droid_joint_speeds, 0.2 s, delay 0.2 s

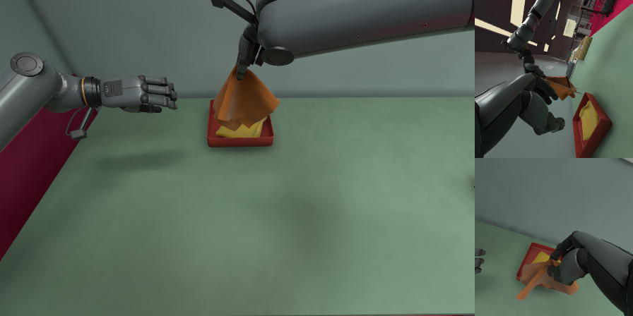R joints 124 59 -108 113 81 -51 101, 611 -8 285, 5 30 -95, 99 -16 0, 0, tips 16 39 122, 24 54 123, 6 45 63, -14 43 56. L joints 27 66 -12 102 133 -56 -92, 597 185 204, 53 -54 -65, 21 83 -51, 40, tips 17 -19 123, 26 -75 125, 6 -75 124, -15 -75 121. Torso joints 584. Base. Head 0 49. Camera 129 0 536, 66 0 -75, 0 -100 0

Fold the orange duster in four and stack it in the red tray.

[-0.01, -0.03, 0.00, -0.03, 0.01, -0.02, 0.02, 1.00, 0.000, 0.000, 0.000, 0.000, 0.000, 0.000, 0.000, 0.000, 0.000, 0.000, 0.000, 0.000, -0.01, -0.09, 0.06, 0.05, -0.11, -0.16, -0.45, 0.59, 0.000, 0.000, 0.000, 0.000, 0.000, 0.000, 0.000, 0.000, 0.000, 0.000, 0.000, 0.000, 0.000, 0.000, 0.000, 0.00, 0.00, 0.00]
